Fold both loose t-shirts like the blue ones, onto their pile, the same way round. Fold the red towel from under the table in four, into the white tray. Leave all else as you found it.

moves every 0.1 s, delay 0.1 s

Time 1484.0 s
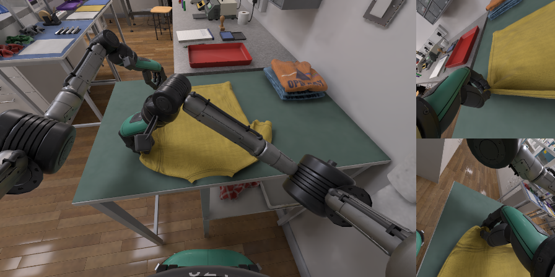C551 R460590318497600501402497521000t516542623i521556625m504555625r487551622l473553609e558577287 L455594394504600503424505435000t517455621i521441625m504442624r488446622l473444610e429555296 E500545

R509485501m500494498r500499500 L506490501
R510486502t502519492i499487495l500499500 L507491500
R511487502500501500500r500498500 L507491501
R512488502 L507491501
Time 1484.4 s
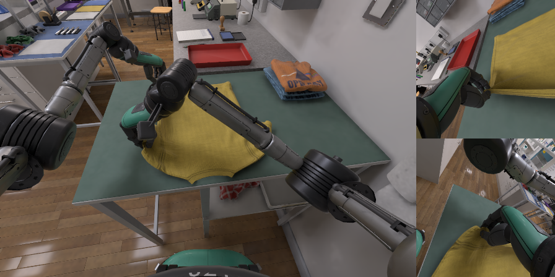C551 R464585318496600501402496521000t516542623i520556626m504554625r487551622l472552610e559576288 L457590394504600503424505435000t517455621i521441625m504442624r488446622l473444610e430554297 E500545

R513488501l500499500e511491505 L508492501
R514489501e516487507 L508493501
R514491502e515490505 L509494502
R515493502499501500500 L510495502
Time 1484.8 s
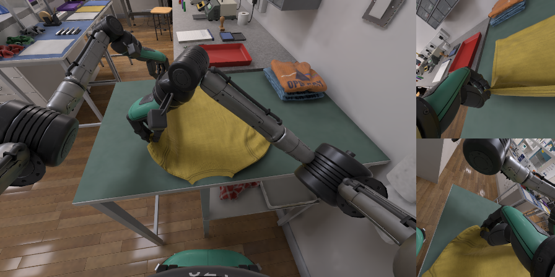C551 R469580319497600501402496522000t515542623i520556626m503554625r487549622l472551610e564573290 L460587395504600504424505435000t517455621i521441625m504442624r488446622l473444610e431553298 E500545

R516493502 L510495501
R516494502 L509496501
R516496502 L510497501
R516498502500501499500 L510498502
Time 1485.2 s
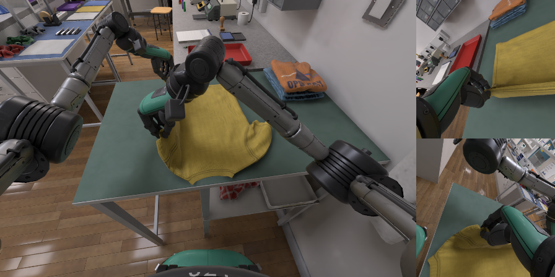C551 R476577320496600501403496523000t515542623i520556626m503554625r487549622l472551610e570571290 L464585396504600503424505435000t517455621i521441625m504443624r488446622l473444610e434551299 E500545

R516499502 L510499502
R516500502 L510500501
R516502502 L510501501
R515503502 L509501502
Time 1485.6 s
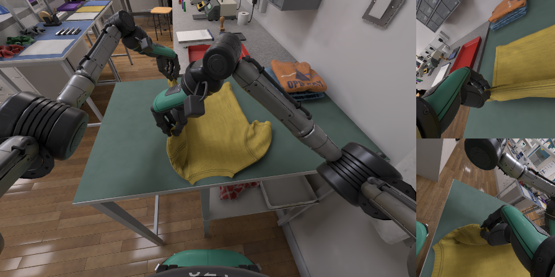C551 R483576321497600501403497524000t515542623i520556626m503554625r487549622l472551610e575572289 L469585396504600503424505435000t517455621i521441625m504443624r488446622l473444610e436550300 E500545

R515504501500501500500 L509502502
R515506501 L509504501
R514507502 L509505501
R513508502 L508505501
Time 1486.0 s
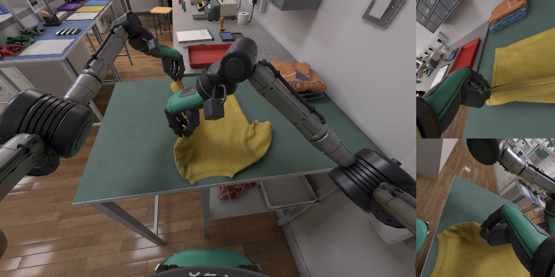C551 R490578322497600501403497525000t515542623i520556626m503554625r487549622l472551610e580573286 L473586397504600503424505435000t517455621i521441625m504443624r488446622l473444610e439550300 E500545

R511509501 L507505501
R511510501500501500500 L507507501
R510512501 L506508501
R509513501 L505508501
